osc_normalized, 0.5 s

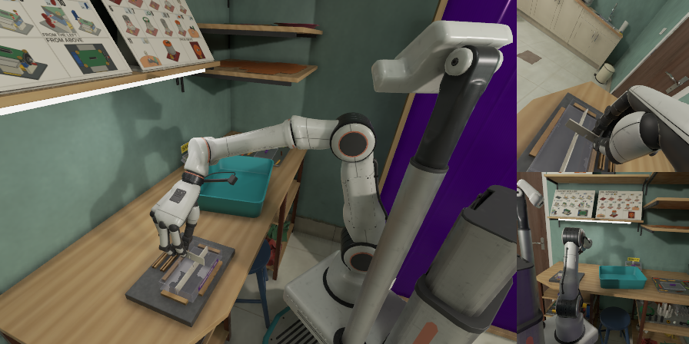R 356 449 97, -5 9 -100, -47 88 10, 0, tips 21 57 176, 34 75 178, 9 76 177, -14 61 79, -31 59 72. Base. Camera -177 585 652, 69 -52 -49, -58 -81 4

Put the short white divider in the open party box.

[-0.037, -0.014, -0.012, -0.003, 0.004, 0.141, 1.00, 0.000, 0.000, 0.000, 0.000, 0.000, 0.000, 0.000, 0.000, 0.000, 0.000, 0.000, 0.000, 0.000, 0.000, 0.000, 0.000, 0.000, 0.000]
